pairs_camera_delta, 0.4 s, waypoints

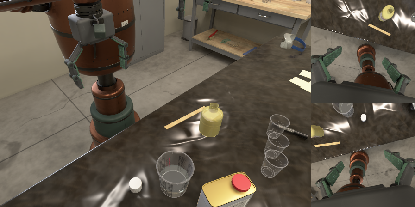R -156 -81 615, 1 75 66, -75 44 -49, 138. L 153 -357 826, 1 75 66, -75 44 -50, 138. Camera 673, -1 -75 -66

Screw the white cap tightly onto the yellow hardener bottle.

R: position x=+6 y=+17 z=-4 rotation rx=+0.1 ry=+6.0 rz=+5.3 grip=-24 | L: position x=+0 y=+20 z=+0 rotation rx=-1.5 ry=+0.9 rz=-2.5 grip=-4
